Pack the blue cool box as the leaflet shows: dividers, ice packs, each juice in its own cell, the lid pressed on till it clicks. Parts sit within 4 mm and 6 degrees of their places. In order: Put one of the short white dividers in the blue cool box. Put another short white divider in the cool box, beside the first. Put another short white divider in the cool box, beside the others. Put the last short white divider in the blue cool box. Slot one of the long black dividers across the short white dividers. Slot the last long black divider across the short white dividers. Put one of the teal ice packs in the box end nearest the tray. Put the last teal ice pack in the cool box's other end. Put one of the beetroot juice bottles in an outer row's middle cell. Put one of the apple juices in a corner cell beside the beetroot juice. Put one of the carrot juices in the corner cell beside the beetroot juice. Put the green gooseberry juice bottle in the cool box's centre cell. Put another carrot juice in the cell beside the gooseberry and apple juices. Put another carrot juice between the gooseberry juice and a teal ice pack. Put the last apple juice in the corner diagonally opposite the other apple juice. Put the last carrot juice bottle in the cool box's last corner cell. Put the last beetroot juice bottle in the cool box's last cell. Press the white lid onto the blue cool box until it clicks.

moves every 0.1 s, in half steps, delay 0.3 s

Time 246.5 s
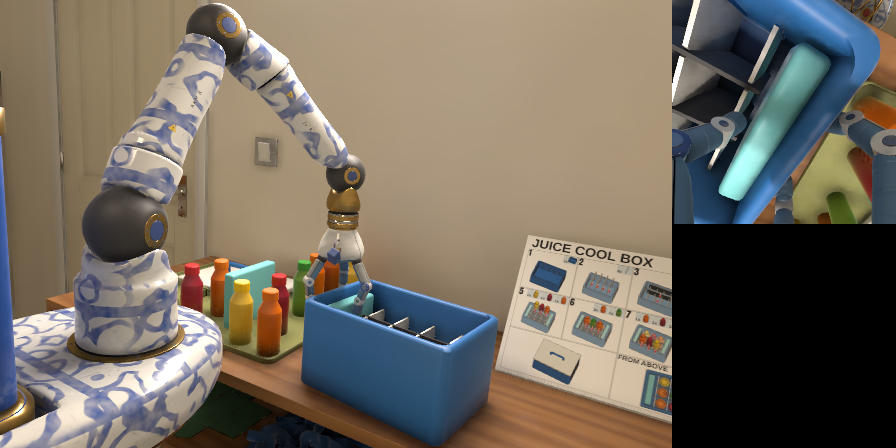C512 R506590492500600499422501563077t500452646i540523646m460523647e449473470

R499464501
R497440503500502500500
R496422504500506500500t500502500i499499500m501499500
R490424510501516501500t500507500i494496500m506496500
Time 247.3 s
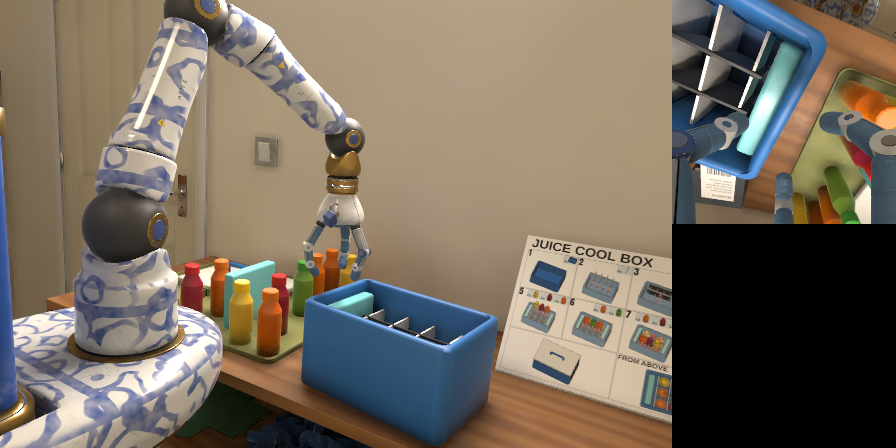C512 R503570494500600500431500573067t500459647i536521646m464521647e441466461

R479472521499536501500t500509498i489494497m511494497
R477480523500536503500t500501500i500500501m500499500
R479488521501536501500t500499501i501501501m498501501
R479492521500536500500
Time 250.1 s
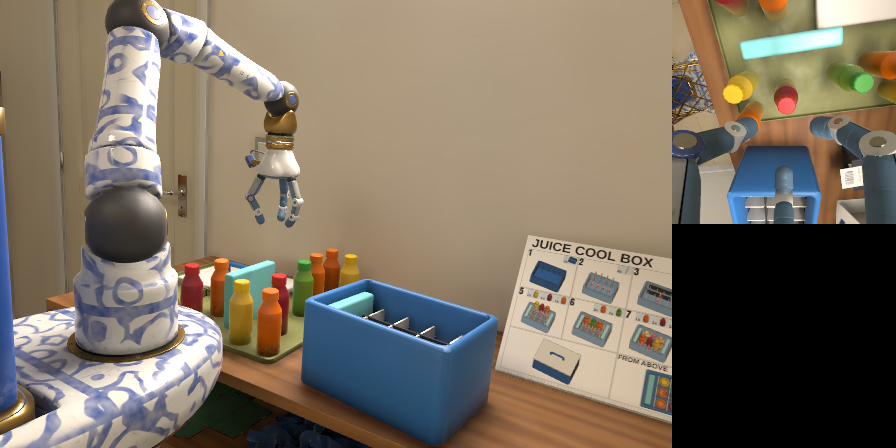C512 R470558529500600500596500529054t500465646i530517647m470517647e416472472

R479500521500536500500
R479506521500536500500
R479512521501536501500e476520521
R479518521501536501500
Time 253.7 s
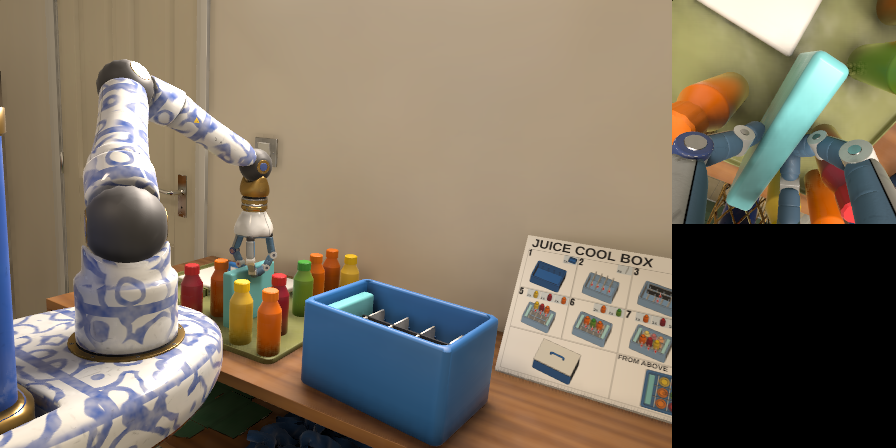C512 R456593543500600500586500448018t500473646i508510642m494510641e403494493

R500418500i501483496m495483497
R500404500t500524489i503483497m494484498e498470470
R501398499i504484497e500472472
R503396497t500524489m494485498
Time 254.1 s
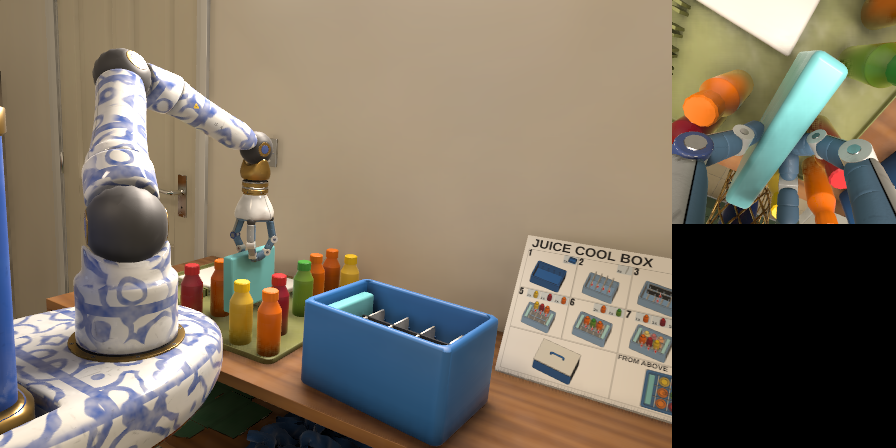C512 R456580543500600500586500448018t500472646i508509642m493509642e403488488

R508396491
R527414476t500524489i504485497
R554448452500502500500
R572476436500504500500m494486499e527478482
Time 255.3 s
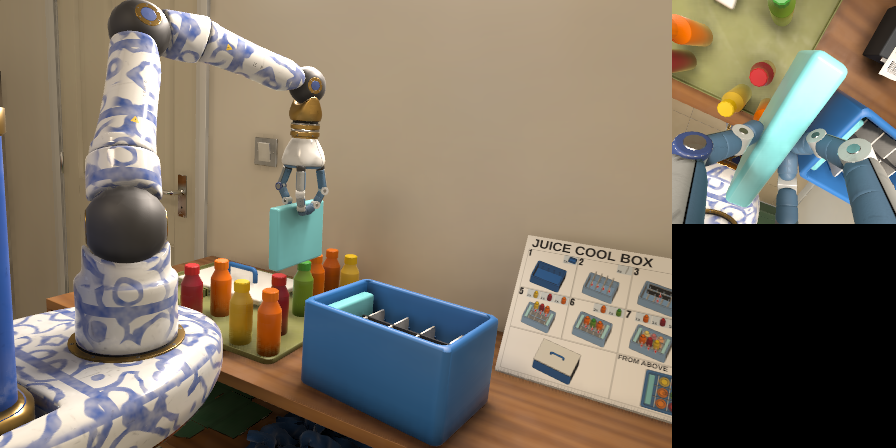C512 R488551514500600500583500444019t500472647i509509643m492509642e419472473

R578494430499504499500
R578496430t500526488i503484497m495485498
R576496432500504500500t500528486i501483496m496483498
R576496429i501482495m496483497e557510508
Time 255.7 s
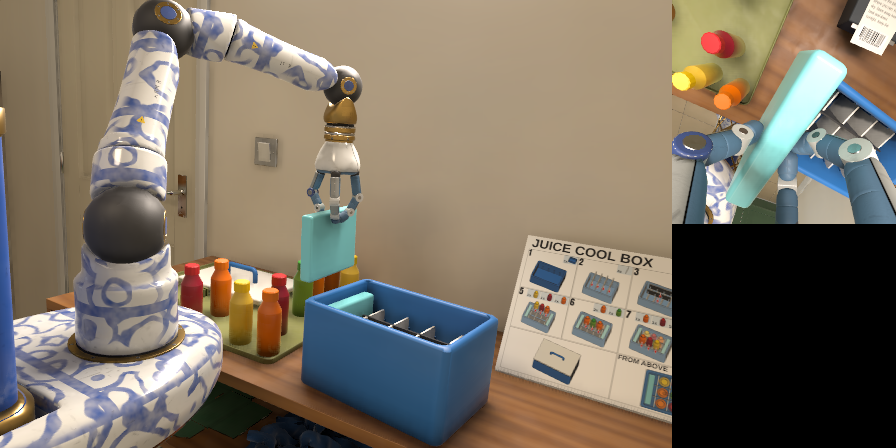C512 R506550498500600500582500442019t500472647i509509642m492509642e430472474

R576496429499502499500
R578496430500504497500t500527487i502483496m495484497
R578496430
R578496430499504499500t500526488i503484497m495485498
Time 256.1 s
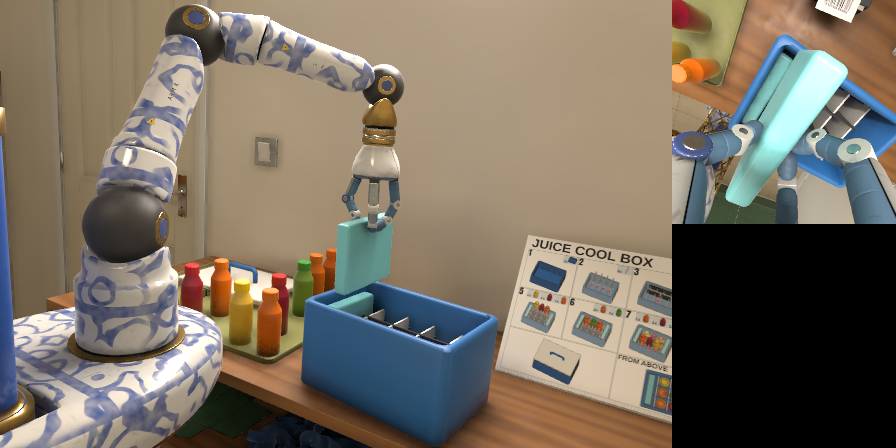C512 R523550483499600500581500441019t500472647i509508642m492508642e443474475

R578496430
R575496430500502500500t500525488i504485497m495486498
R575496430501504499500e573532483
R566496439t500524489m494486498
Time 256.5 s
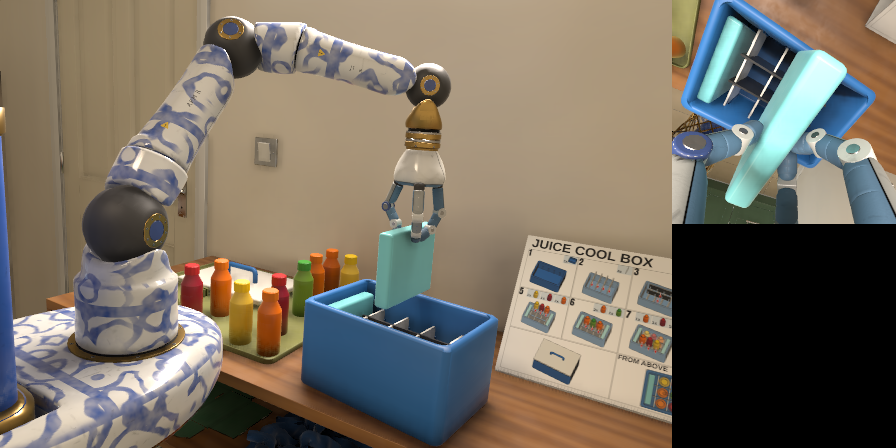C512 R540550467499600499579500439019t500472647i509508643m492508642e460478473

R552498453
R532496470
R511496489
hold
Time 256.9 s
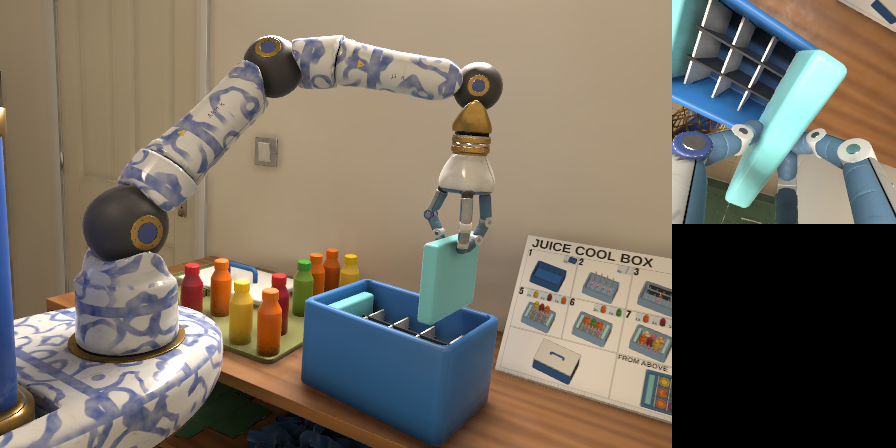C512 R555550454499600500578501437019t500471647i509508643m492508642e475485468

hold
Rt500525488m495486498
R503508497
R504526493500500503500
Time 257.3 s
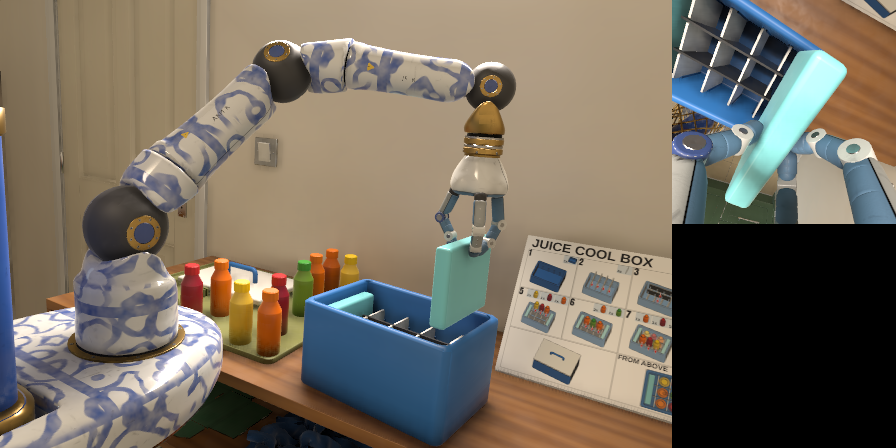C512 R556550452500600500578500437019t500471647i509508643m492508642e476485467

R504542493500498503500
R503552494
R501548496
R501538499
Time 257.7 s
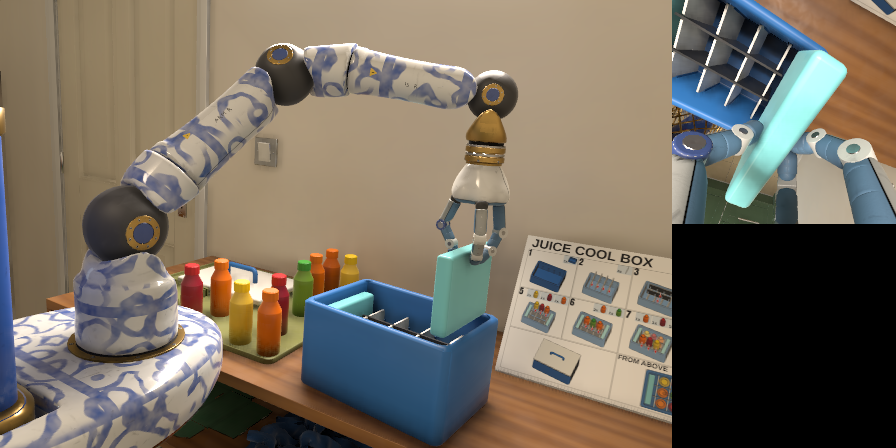C512 R557556451498600500578501438019t500472647i509509643m492508642e478487468

R501532499
R499532499
R499534499e507514510
R500536500
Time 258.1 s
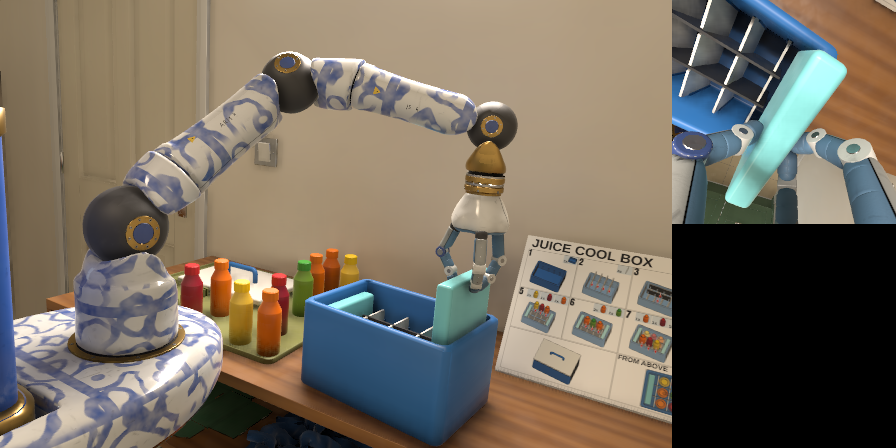C512 R558566451498600500578501438019t500472647i509509643m492508642e480490469

R500536500
R499534499
R500526500
hold
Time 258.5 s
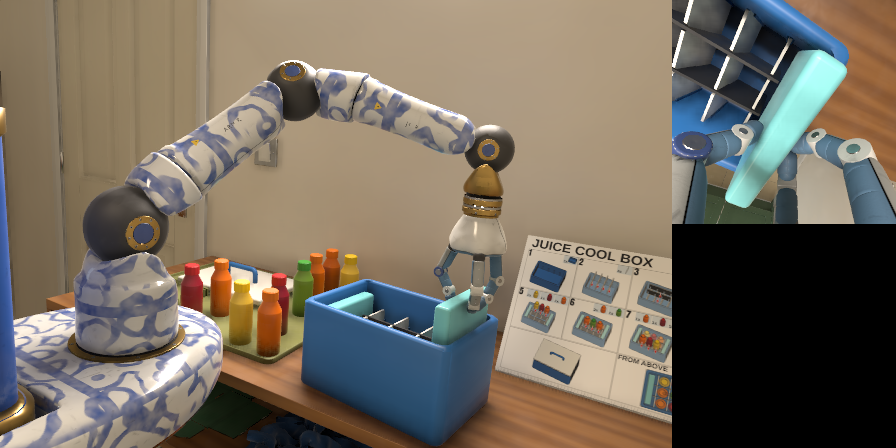C512 R558575450498600500578501438019t500472647i509509643m492508642e482493471

hold
hold
hold
R504498496
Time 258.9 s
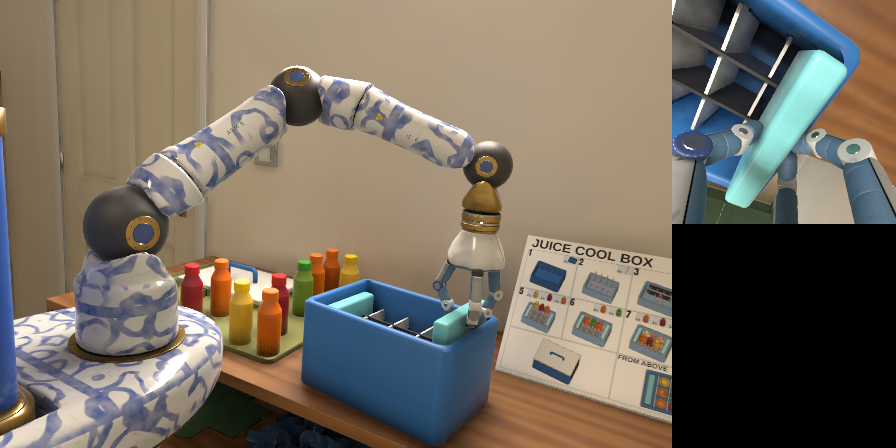C512 R558579450499600500578501438019t500472647i509509643m492508642e482494471

R510498490
R510498490
R511498489t500525489m494488499
R513498487t500524491i506490499m494491500
R516500487t500519494i502497500m498498501
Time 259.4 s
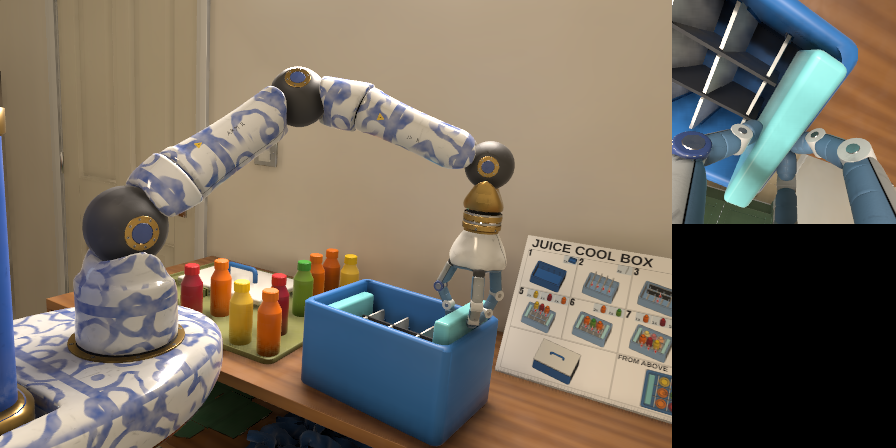C512 R558579450498600500578501438019t500470647i509507642m491507642e484495470

R516502487t500508498i500499500m500499500
R516502484t500502499i499502500m502502499
R516500484t500503499m501503499
R513500487
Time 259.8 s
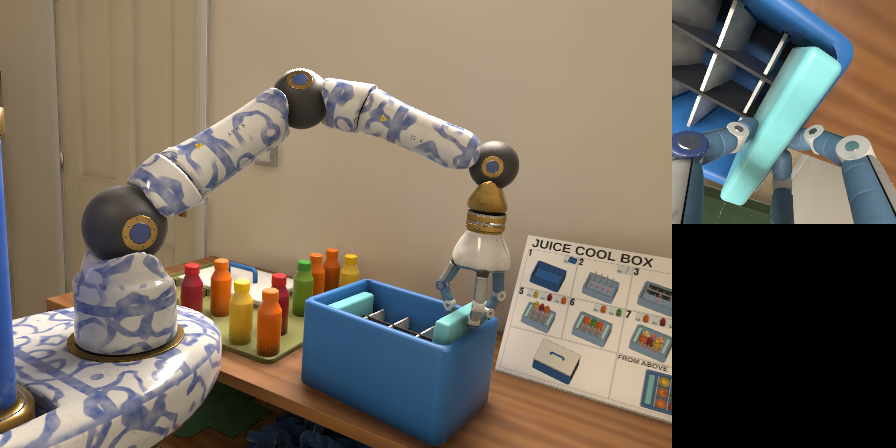C512 R559579449498600500578502438023t500466648i511504643m489504643e485496469

R511498489t500509498i501502500m498502500
R510500490t500509498i505503501m495503501
R508502491t500509497i515509502m485508503
R504506493t500512497i515509503m485508504
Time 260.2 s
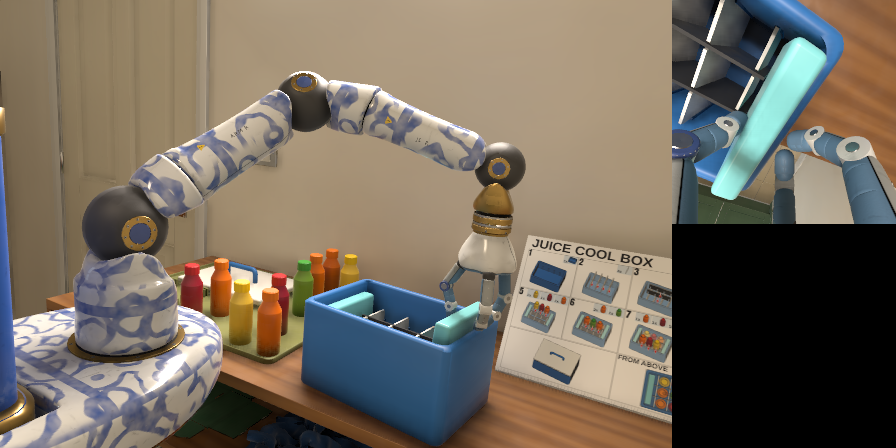C512 R561579448498600500578502438030t500455649i510506643m490507642e487497468

R503514494t500514497i512507503m488506503
R503520497t500516497i507503502m493504502
R504520496t500518497
R504516496t500519496i502501500
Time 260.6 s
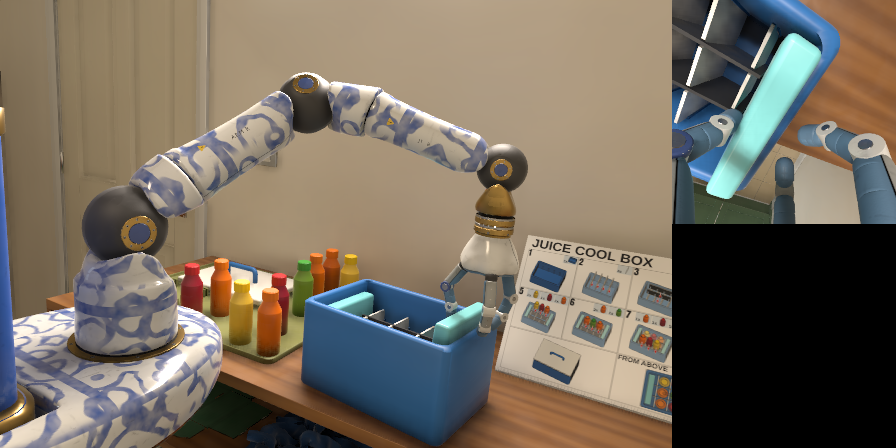C512 R562581447498600500578501438053t500451648i524514645m476514645e487497468

R503508494t500519496m499501500
Rt500520496m499500500
Rt500520496m499500500
Rt500521495
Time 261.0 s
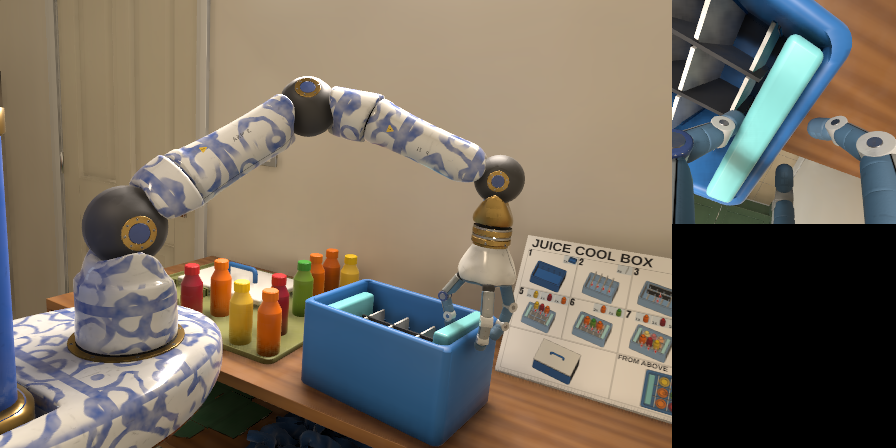C512 R561585448498600500578501438058t500454647i529517647m472517647e487499469

Rt500522495
R507500493t500522495
R507510493t500523495
R507522493
R507528493t500523494
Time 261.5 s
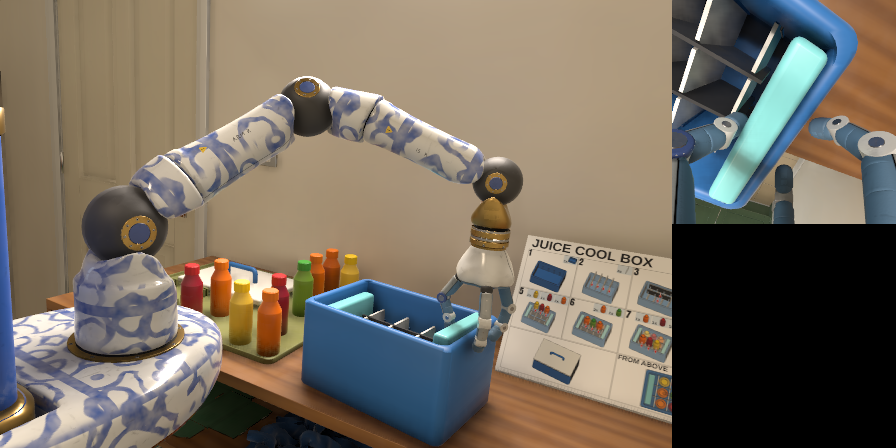C512 R561585448498600500578502438058t500457647i529517647m471517647e487499469

R506526491t500523494
R506518491t500523494e504512507
R506510491t500518495i505503500m495503500
R507504493t500516495i506503500
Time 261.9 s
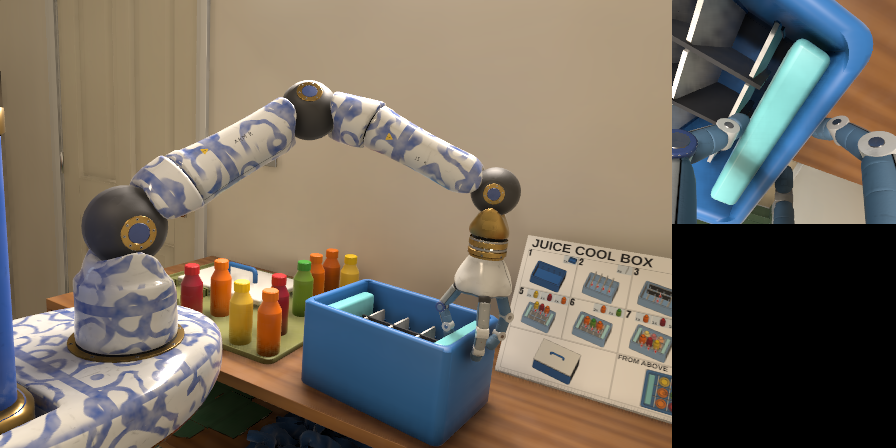C512 R561590448498600500578502438056t500459647i529517647m471517647e488500470

R506502494i504502500
R503498494t500509497i506503500m494503500
R503496494t500505498i506504500m494504500
Rt500502499i505503500m495503500
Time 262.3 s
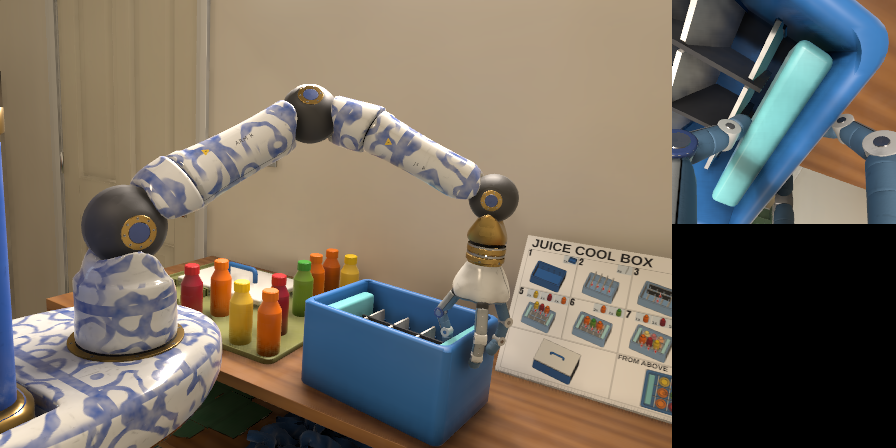C512 R560591448498600500578502438062t500460646i534519647m466519647e488501471

Rt500501499
Rt500501500
Rt500500499
R501498499t500499500
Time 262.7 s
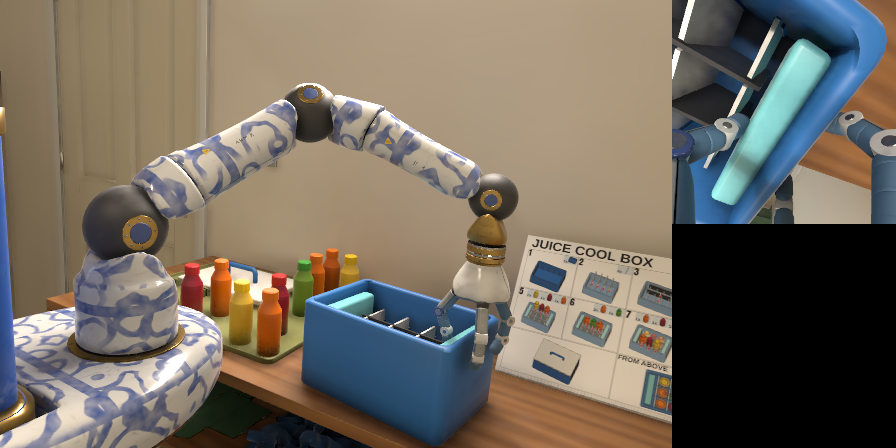C512 R561591448499600500578501438073t500457646i539523647m461523647e488501471

R499486501t500498500
R493472504t500497501
R493450504t500496501
R496430504t500502501i499499500m502499500
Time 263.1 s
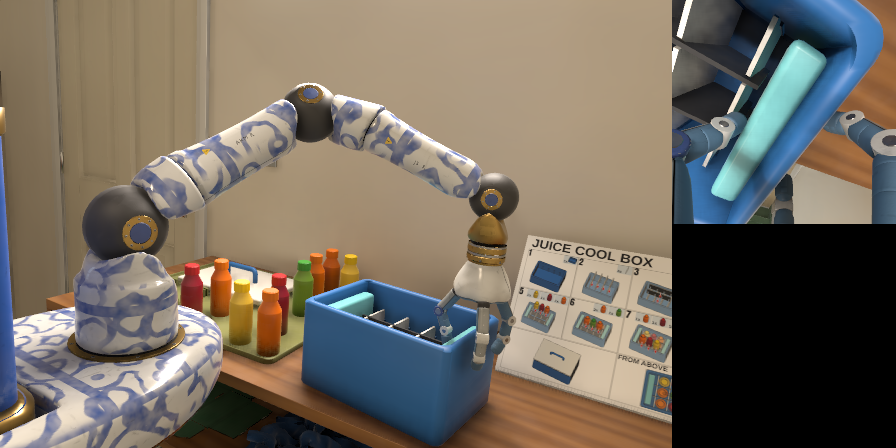C512 R561590448499600500578501438075t500454646i539523647m461523647e488500471

R482420516501500499500t500509500i494496500m506496500
R462418535503500500500t500512500i490494500m510494500
R445428550503502500500t500512500i490494500m510494500e435454517
R434444558503502500500t500506499i493496498m507496498e427456520
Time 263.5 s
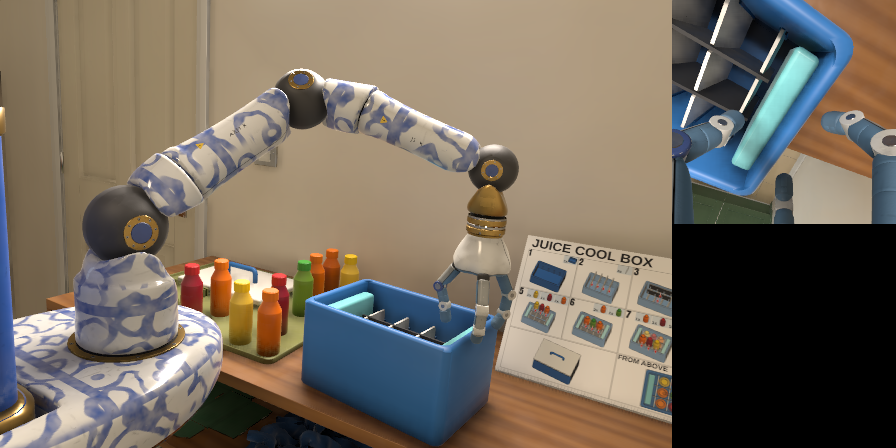C512 R558576450500600500578501438071t500456647i538522647m462522647e482493470

R427458565504502501500t500501500i499500500m501499500e421456514
R422468570504502501500t500502500i498499500m502499500e421460509
R421478571506502500500t500512497i487492496m514492496e421464506
R418486571506502500500t500502500i498499500m501499500e421468503
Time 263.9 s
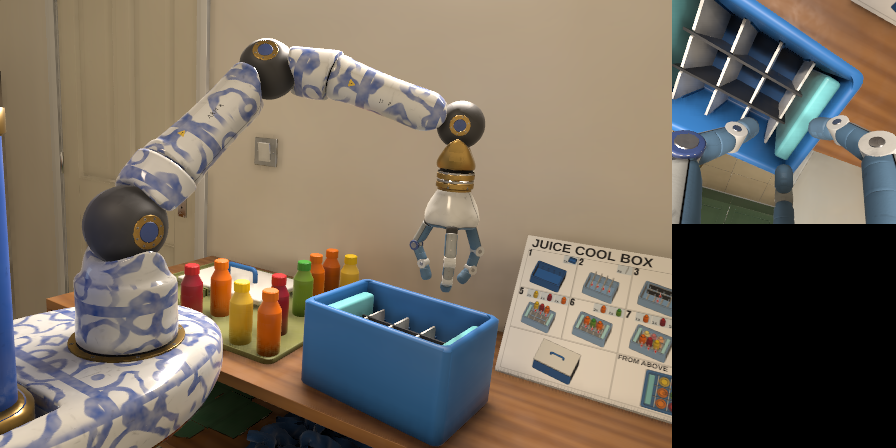C512 R544563463501600503578501437050t500466646i528516646m472516646e465482474

R418490571504502501500i502501501
R420494572504502501500m494504502
R420494572504500501500
R420494572506500500500
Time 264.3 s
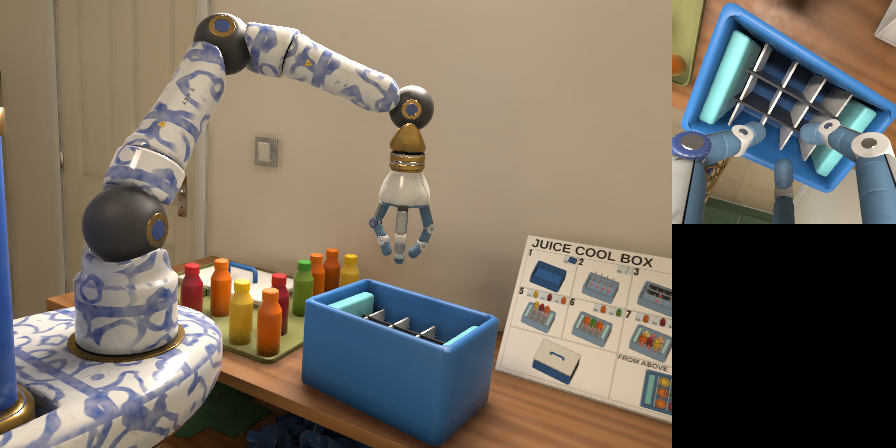C512 R527559478502600507577503436042t500470646i525514646m475514646e447474474

R420494572507502501500e438486486
R418492571507502501500e441492489
R421494571506502500500
R420500570504502501500
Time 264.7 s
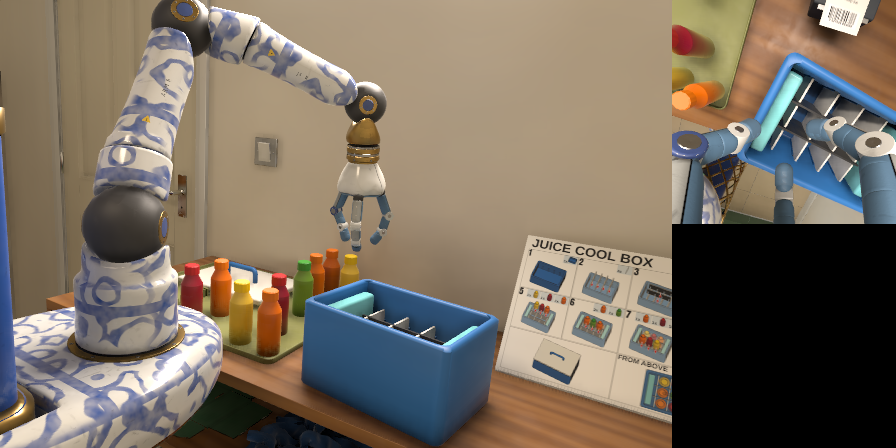C512 R509558495503599511576505435047t500468646i527515646m473516646e432470470

R420508570504502501500
R421516571506500500500
R424528568506500500500
R428540564506502500500
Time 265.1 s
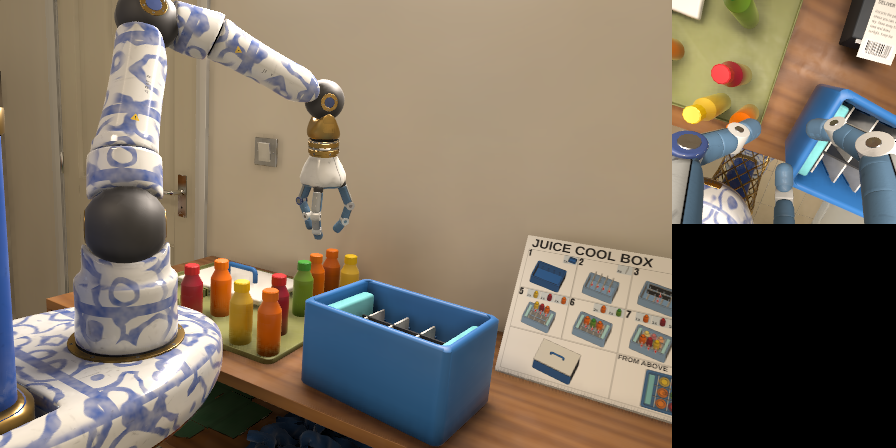C512 R491558511503599514575507434047t500468646i527515646m473516646e419469468

R442546550e468518521
R459544536504500501500e479518521
R477528520
R494510506
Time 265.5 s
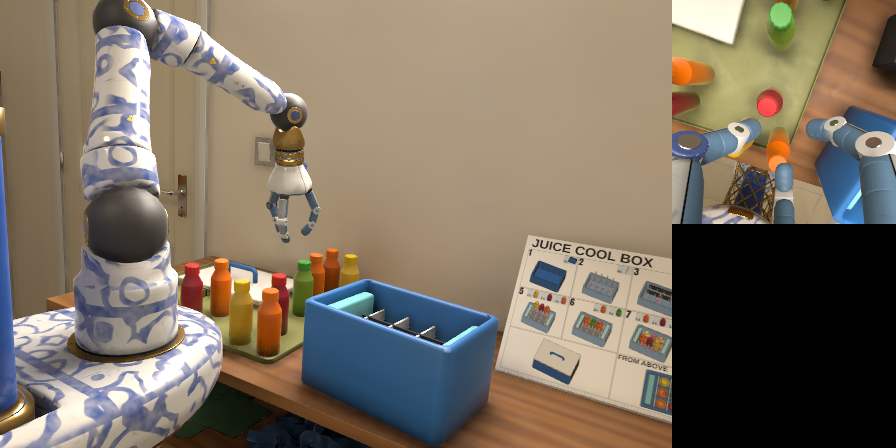C512 R476566525504598517574508434047t500468646i527515646m473516646e411473472

hold
R500500500
hold
R500516500
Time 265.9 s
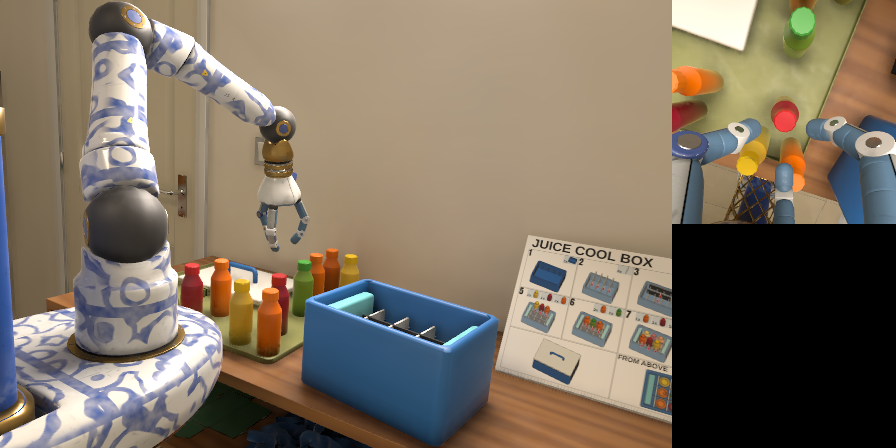C512 R473570527504598518574510434047t500468646i527515646m473516646e410474473

R501538499
R500552497
R500558497
R500554497
R501544499t500501500i499500500m501499500
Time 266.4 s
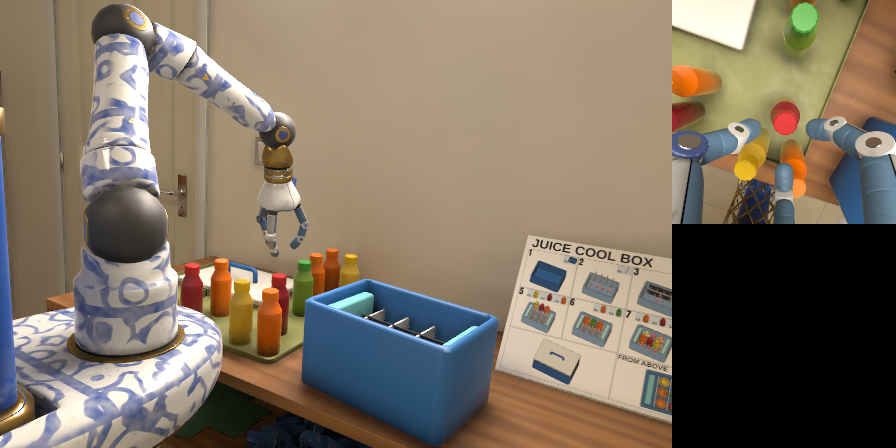C512 R473575527504598519574510434047t500468646i527515646m473516646e411476477

R501538499t500502499i497499499m503498499
R500534500t500509497i489494496m511494496
R500520500t500500501i500500501m501500500
R499506499t500506499i493496498m507496498
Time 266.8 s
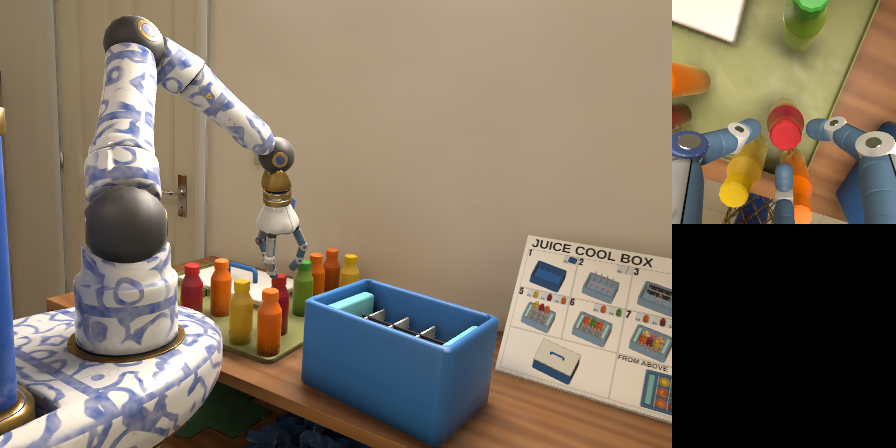C512 R473587527504598518574510434046t500469646i527515646m473515646e413479482

Rt500498501i504502502m496502502
Rt500500501i502501501m498501502
Rt500502501m501499501
Rm503498501
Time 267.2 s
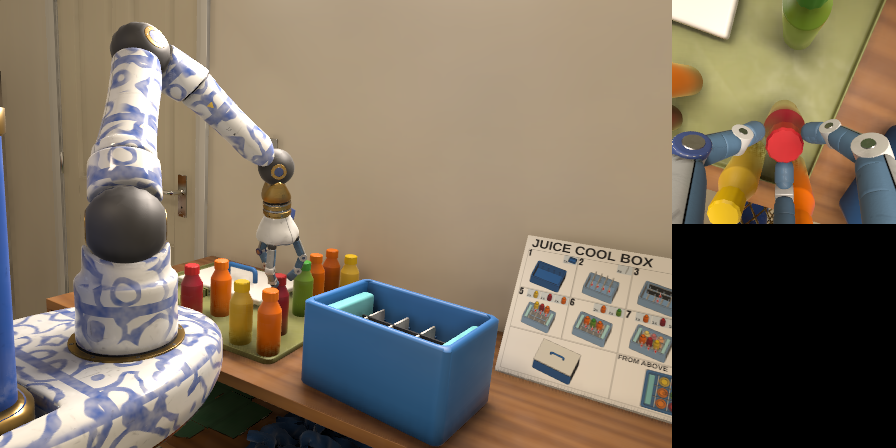C512 R473591527504598519574510434033t500474645i521512645m480512645e414480483

Rt500505500m504498500
Rt500505500m504498500
Rt500502500m504497500
Rt500502499i497498499m503498499
